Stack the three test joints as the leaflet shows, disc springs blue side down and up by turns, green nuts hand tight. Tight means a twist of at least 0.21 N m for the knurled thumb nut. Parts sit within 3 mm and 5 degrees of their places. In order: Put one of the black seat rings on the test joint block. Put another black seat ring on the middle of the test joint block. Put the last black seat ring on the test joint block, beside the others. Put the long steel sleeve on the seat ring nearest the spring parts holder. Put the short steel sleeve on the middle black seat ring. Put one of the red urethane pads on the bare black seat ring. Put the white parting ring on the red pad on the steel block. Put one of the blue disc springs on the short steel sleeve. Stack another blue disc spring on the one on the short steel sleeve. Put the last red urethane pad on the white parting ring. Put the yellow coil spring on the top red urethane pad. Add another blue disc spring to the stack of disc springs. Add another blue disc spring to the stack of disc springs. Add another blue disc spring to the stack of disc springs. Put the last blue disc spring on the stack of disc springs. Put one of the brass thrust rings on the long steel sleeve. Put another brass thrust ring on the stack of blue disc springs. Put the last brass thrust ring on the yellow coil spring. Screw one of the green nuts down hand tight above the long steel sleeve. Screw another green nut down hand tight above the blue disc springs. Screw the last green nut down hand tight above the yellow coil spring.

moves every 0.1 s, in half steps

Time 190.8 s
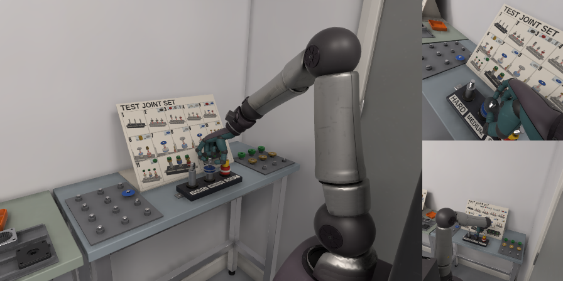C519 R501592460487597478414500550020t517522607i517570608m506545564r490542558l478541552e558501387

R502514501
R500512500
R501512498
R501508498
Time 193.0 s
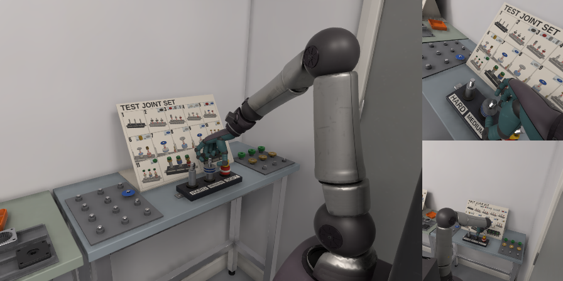C519 R501591460487597478414500550032t516515607i516579608m506544574r491540566l478539560e558501387

R478410491503496499500
R443414478506492499500
R405434463509486496500
R381458453512482496500
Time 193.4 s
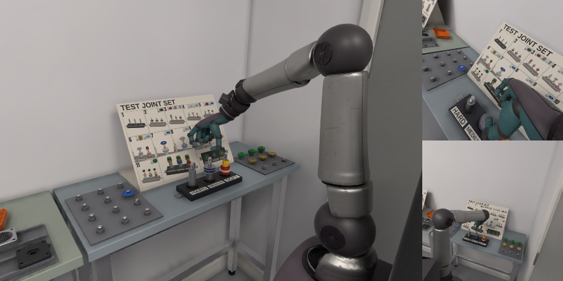C519 R493577458489597480412499547032t516515607i516579608m506544574r491540566l478539560e560500382

R369478448515478495500
R367490449518476495500
R365498448520474494500e448510507
R365500448520472494500e438514508
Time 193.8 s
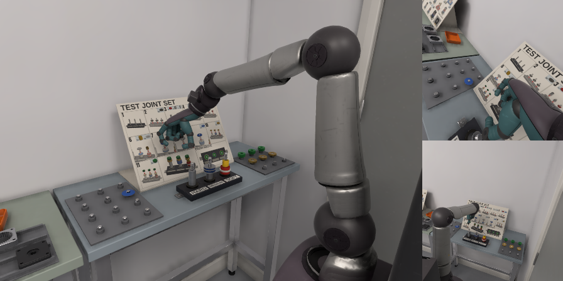C519 R471575450495599488406499534032t516515607i516579608m506544574r491540566l478539560e554501383

R368510447519474496500
R373528450519474496500
R384554455517476496500
R403582462515478498500
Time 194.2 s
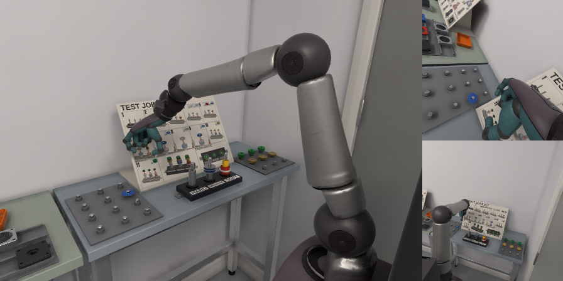C519 R448579442499600499402500519032t516515607i516579608m506544574r491540566l478539560e542504385

R428602471513484499500
R457610482508490498500
R480600490504494500500
R495578497
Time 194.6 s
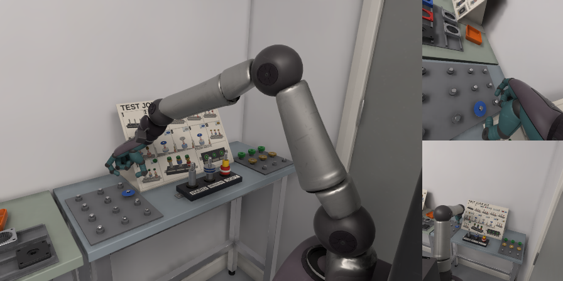C519 R438597438501600505401501511032t516515607i516579608m506544574r491540566l478539560e532510389

R500550500
R501526498
hold
hold
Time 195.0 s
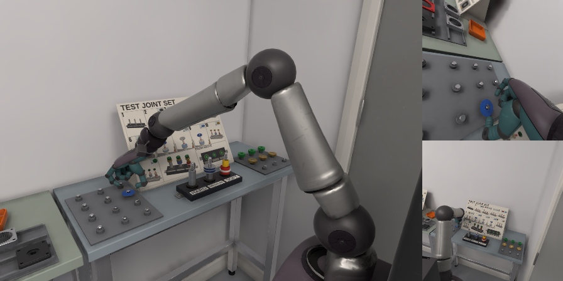C519 R438603438500600505401500511032t516515607i516579608m506544574r491540566l478539560e531511391

hold
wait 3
R504508500t500502500i500498500
R504520500t500505499i500495499m500500498r500501498l501500498
R504528500t500502500i500498500m500500499r499500500l501500500
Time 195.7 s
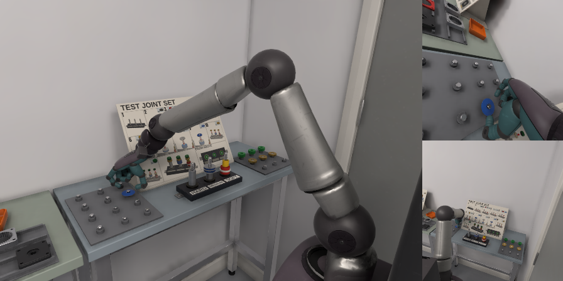C519 R438605438500600505401500511027t516518607i516576608m506544573r490540565l479539559e530511392

R503528499t501504499i501496499m500500498r500501498l500500498
R502518501t500498500i500502500m500500501r500500501l500500501
R502508501
Rt500498500m500500502
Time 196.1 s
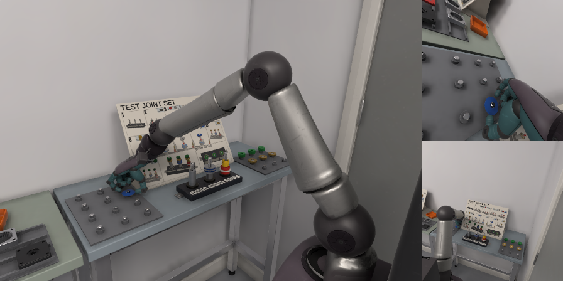C519 R438609438500600505401500511029t516517607i516577608m506544574r490540566l479539560e529512393

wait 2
Rt501511500i501489500
Rt500502500i500498500m500500499
Rt500502500i500497500m500500499
Rt500496500i500499500m499500500
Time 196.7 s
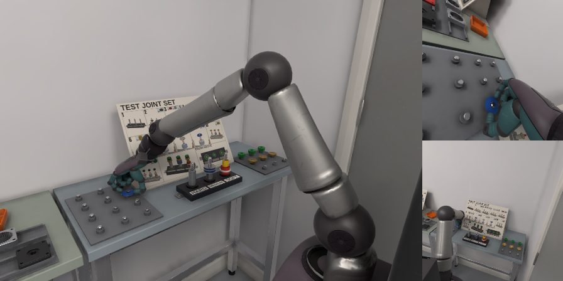C519 R438609438500600505401500511022t516522607i517573608m506544574r490540566l479539560e529512393

Rt500500499i501495499m500500499r500500499l500500499
Rt501502500i501496500m500500501r499500500l501500500
Rt501504500i501496500l500500501
Rt501502500i499500500m500500501r500500501l500500501
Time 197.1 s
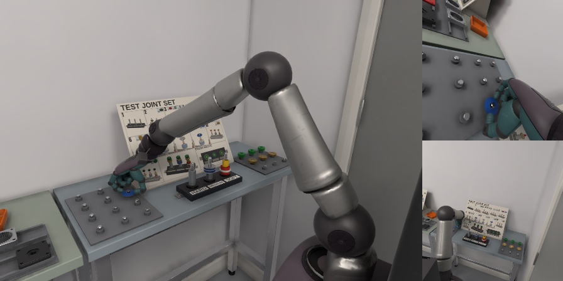C519 R438609438500600505401500511021t517521607i517569608m506544574r490540566l479539560e529512393

Rt500502499i500498499m500500499r500500499l500500499
Rt500504498i501496498m500500497r500500497l501500497
Ri501495498
Ri501494498m500500497r500500497l501500497
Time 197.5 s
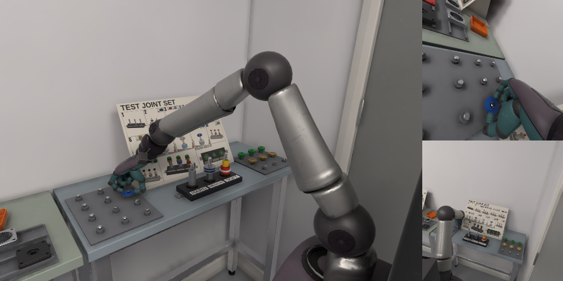C519 R438609438500600505401500511020t517522607i517570608m506544572r490540563l479539557e529512393

Rm500500497r500500497
Rm500500497l500500498
Rm500500497r500500497l500500498
hold
Rm500500497r500501498l501501498
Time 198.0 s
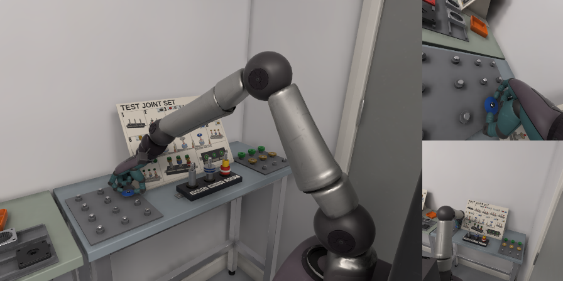C519 R438609438500600505401500511020t517522607i517570608m506544568r490540560l479539554e529512393

R503490499
R502480501
R502458501m500501499r500501499l500501499
R503440502
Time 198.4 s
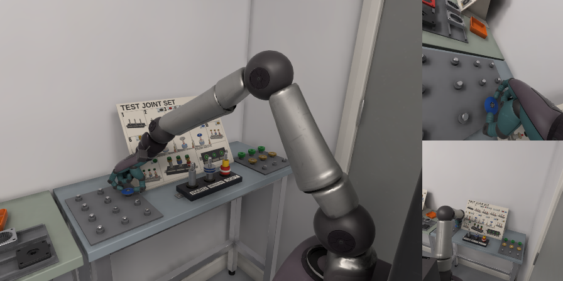C519 R438606438500600505401500511020t517522607i517570608m506544565r490541558l479540553e530512392

R512414503500504500500e521480466
R525396506500508500500
R549388517500514500500
R571396526500520500500
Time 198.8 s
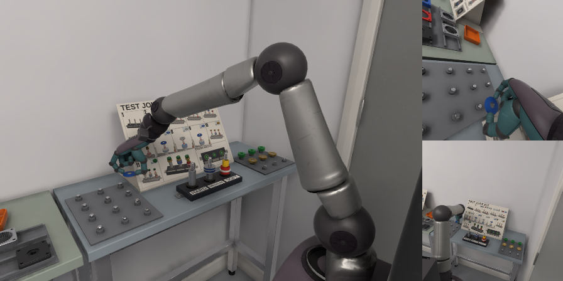C519 R441590439500600505401499515021t517522607i517570608m506545565r490541558l479541552e536507386

R598422536500524500500
R614446541500526500500
R626470544498528499500
R628486545499528497500
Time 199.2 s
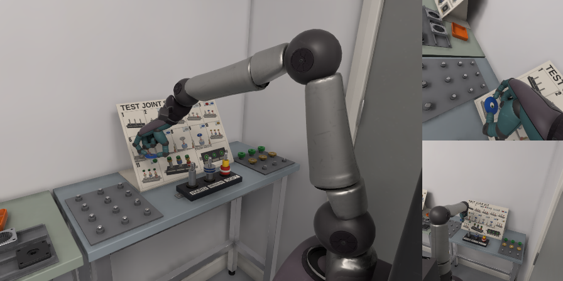C519 R459579445501600505404499529021t517522607i517570608m506545565r490541558l479541552e548502381

R629494546499528497500
R631498547501528498500
R631500547500524500500
R629504546500522500500
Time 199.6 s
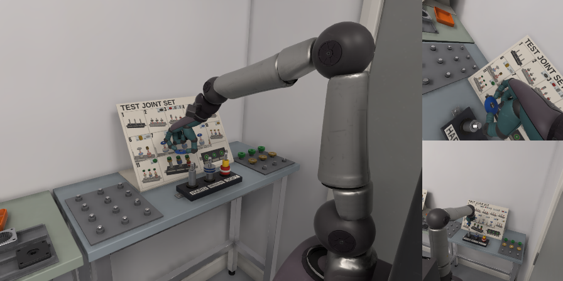C519 R478579452502600505410500543021t517522607i517570608m506545565r490541558l479541552e559499377

R618510542500514500500
R602516534500508500500
R572522524
R545524514
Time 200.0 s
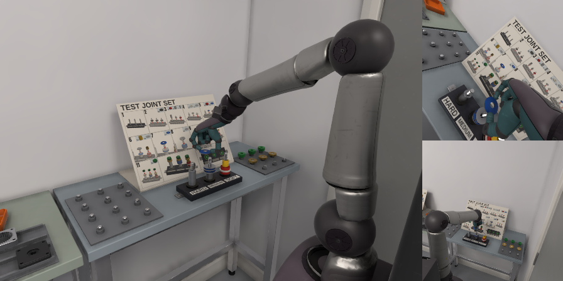C519 R499581459502600504413499550021t517522607i517570608m506545565r490541558l479541552e565499375

R521518508
hold
hold
hold
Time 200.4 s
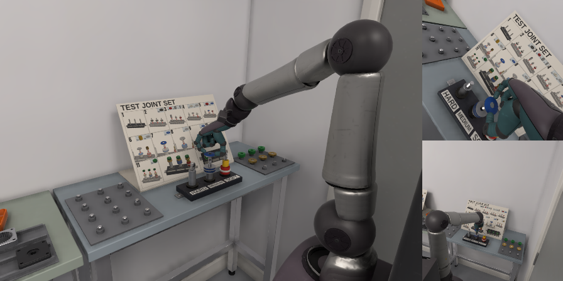C519 R501584461502600504413500550021t517522607i517570608m506545565r490541558l479541552e564499375

hold
R501502498
R502506497t499503499r500501499
R502510497
R501510498500502500500
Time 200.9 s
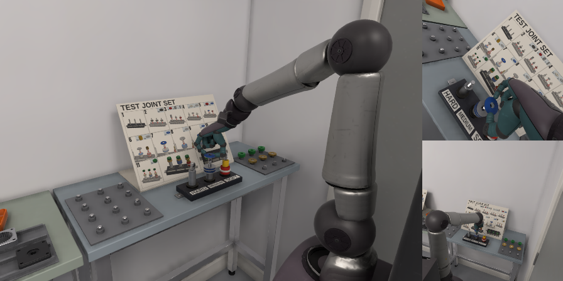C519 R501585460502600505413500550021t516522607i517570608m506545565r490542557l479541552e564499375

R501512498
R501512498
R503514499
R502514501
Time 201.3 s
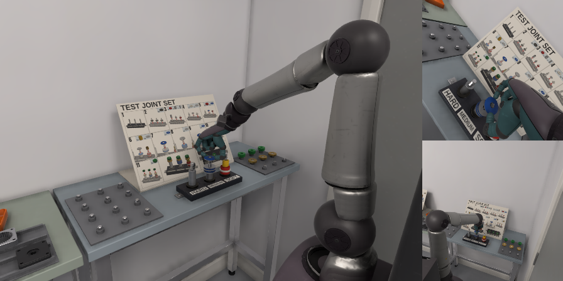C519 R501587460502600504414500551021t516522607i517570608m506545565r490542557l479541552e564499376

R502514501
R502514501
R503512499
R503512499
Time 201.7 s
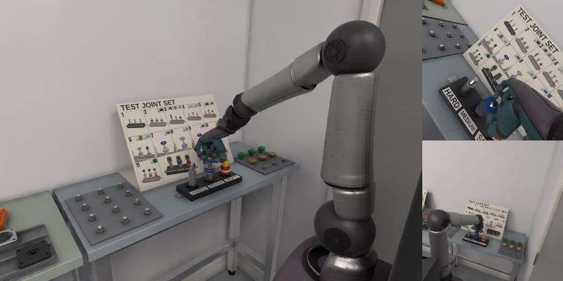C519 R501589460502600504414500551021t516522607i517570608m506545565r490542557l479541552e562499377

R501512498
R503512499
R503512499
R503512499
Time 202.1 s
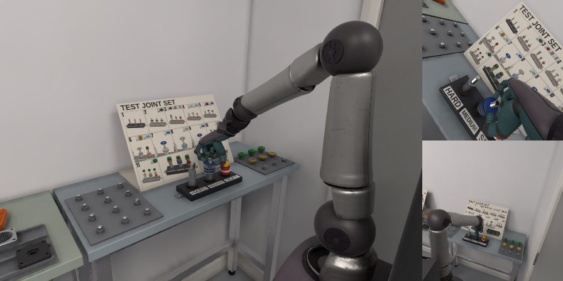C519 R501592460502600504414500551021t516522607i517570608m506545565r490542557l479541552e562499378

R500510500
R500506500
R503496499
hold
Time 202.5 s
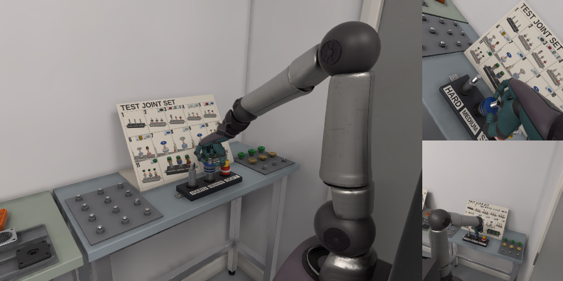C519 R501593460502600504414500551021t516522607i517570608m506545565r490542557l479541552e561499378

hold
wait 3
R501502498
R501504498
hold
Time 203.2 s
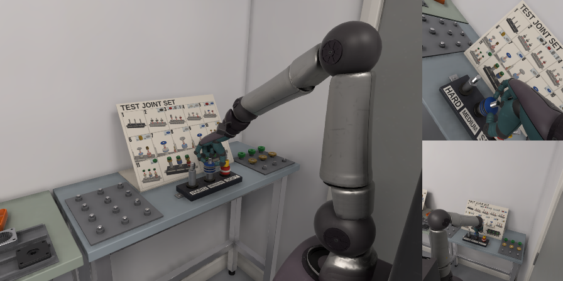C519 R501593460502600504414500551021t516522607i517570608m506545565r490542557l479541552e561499378

hold
hold
Ri501496499
Rt500501500i500498500
Rt500499500i500501500
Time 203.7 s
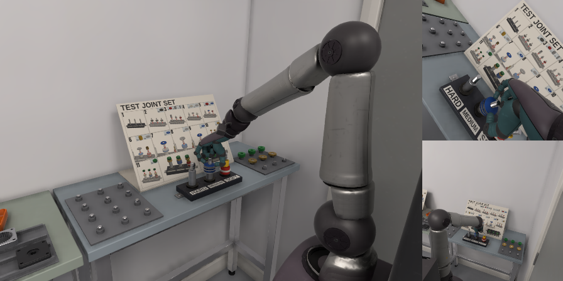C519 R501593460502600504414500551021t516522607i517570608m506545565r490542557l479541552e561499378

Rt500496500i500503500
Rt499494500i499506499
Rt500494501i499508500m500500502r500499504l500499503
Ri499506500m500499508l500499504
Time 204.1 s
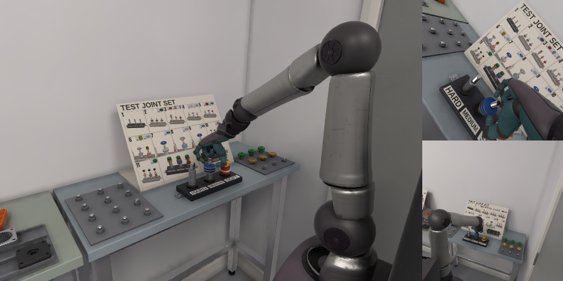C519 R501593460502600504414500551029t515516607i516576608m506545565r490542558l479541553e561499378

Rm500499509l500499503
Rm500501508r500500502l500500502
Rm500500507r500500502l500500502
R499500497m500501507
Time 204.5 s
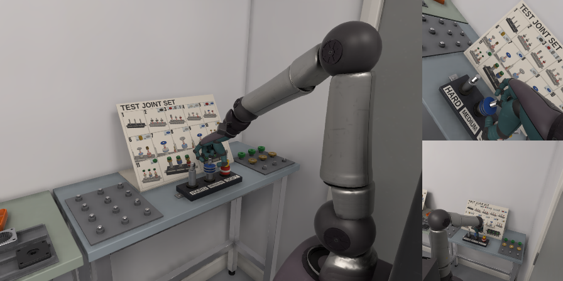C519 R502593460502600504414500551032t516515608i516579608m506544573r490541562l478540556e561499378

R500488500m500500505r500500502l500500502
R501472498r499500502
R501454498m500500502
R503440499m500500498r500500502l501500501
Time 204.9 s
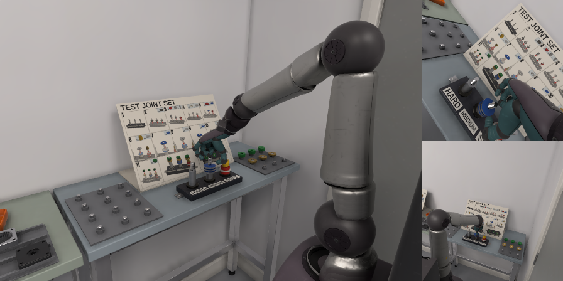C519 R501589460502600504414500551032t516515608i516579608m506544579r490541564l478540559e563499377

R503442499m500500496r500499501
R502454501r500499501l501499501
R502472501m500499497
hold
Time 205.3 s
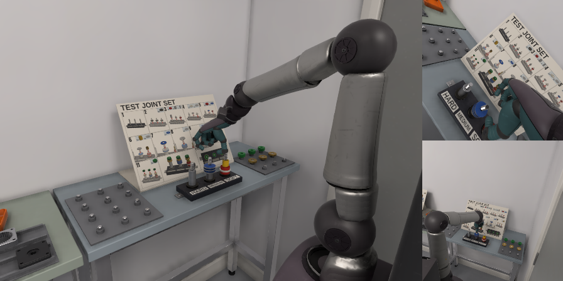C519 R501581460502600505414500551032t516515608i516579608m506544575r490540566l479539560e565498374

hold
hold
hold
R501500498t500499503i500503505m500500504
Rt502492511i501511514m499502521
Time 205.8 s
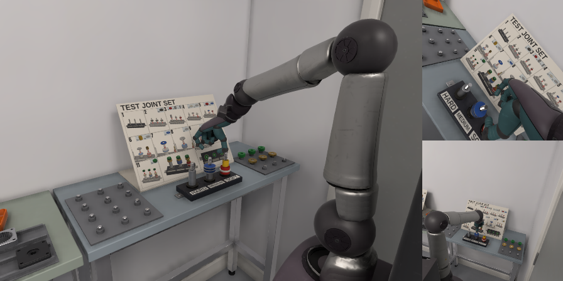C519 R501581460502600504414500551033t516514610i516581612m506543577r490540566l479539560e566498374

Rt500483515i502521515m499524542
Rt497477511i505521509m500555544
Rt499483504i506510503m501553527
Rt500490500i503504500m501533509
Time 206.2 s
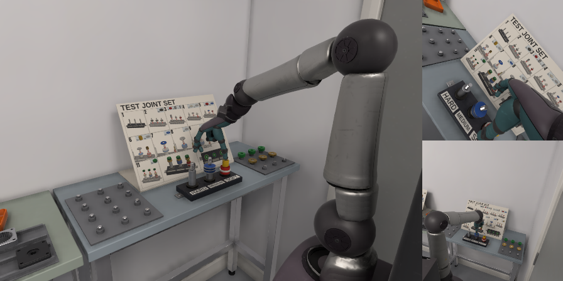C519 R501581460502600504414500551094t515491624i521604625m506594625r490540566l479539560e566498374

Rt500496499i503502500m501517500
hold
hold
R507486504t500510502i501492502m500494500
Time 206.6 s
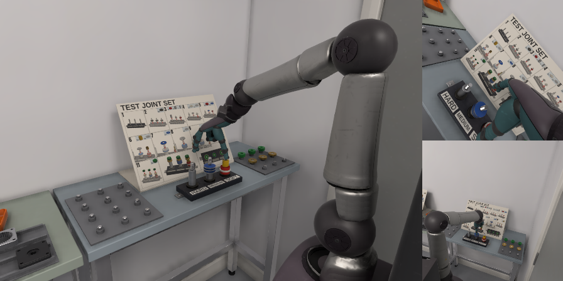C519 R501581460502600504414500551096t515488623i523606624m506606625r490540566l479539560e566498374

R515474514t500517501i500488501m500488500
R537466535500504500500i500487501m500488500
R556470557500510500500t500511500i500490500m500488500
R573480572499522502500t500513500i500489500m500488500
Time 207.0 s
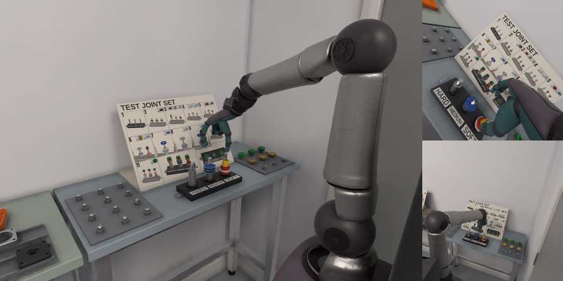C519 R506576465502600504415500553072t515505624i524591626m506592625r490540566l479539560e566498375

R577488580499534502500t500508500i500490499m500488500
R575492576499544502500t500505500i500490500m500494500
R569496570499546502500t500503500i500495500m500495500
R564498564499548502500t500501500i500499500m500499500
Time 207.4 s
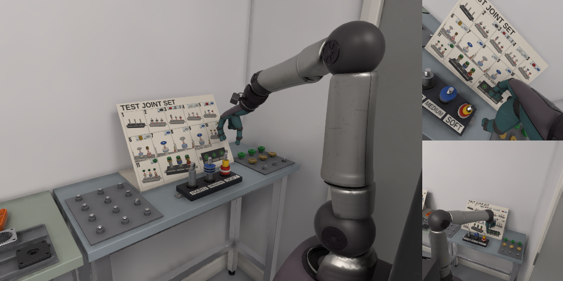C519 R520575479502600503431499572051t515514624i524579626m506580625r490540566l479539560e563499378

R560498559499546502500t500506499i500498499m500496499r500500498l500500498
R558500558499546502500t500501500i500498500m500499500r501500500l500500499
R556500557502546501500t500505500i500496500m500497500r500500499l500500499
R556506557502548501500t500499500i500500501m500500501r500500501l500500501
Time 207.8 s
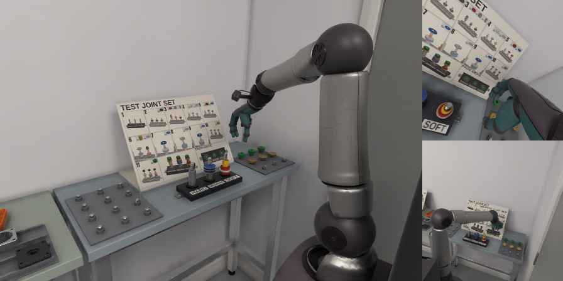C519 R529575489502600502453499588044t515518624i523576625m506577625r490540565l479539559e560500381

R555510556499546502500t500499500i500501500
R555520556499546502500
R556532554499546502500
R554550553500546500500
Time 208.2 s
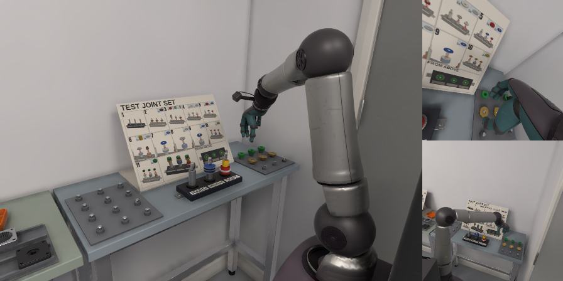C519 R538578498501600501476500597047t515516624i524578625m506578626r490540566l478539559e554501387

R548568547499544502500e441526548
R539586536500536500500
R526592523502526501500
R514580511
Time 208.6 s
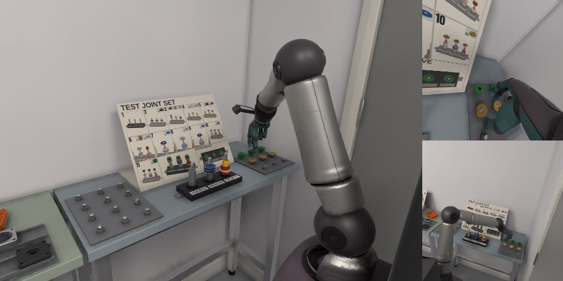C519 R545593505500600500499500600047t515516624i524578625m506578626r490540566l478539559e545506395

R508560503502506501500
R503534499
hold
hold
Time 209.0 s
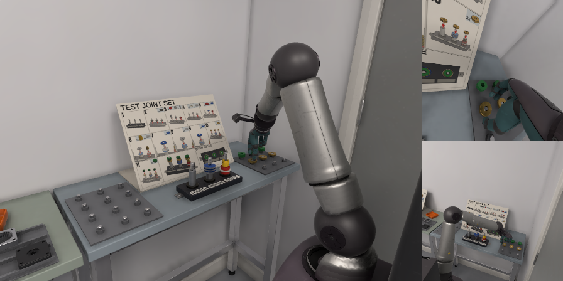C519 R545599505500600500501500600047t515516624i524578625m506578626r490540566l478539559e544508399

hold
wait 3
R501510498
R502522497
R502530497
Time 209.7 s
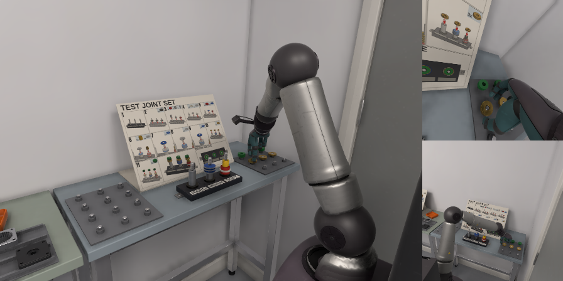C519 R545601505500600500501500600047t515516624i524578625m506578626r490540566l478539559e544508399

R501528498
R503520499
R503510499
hold
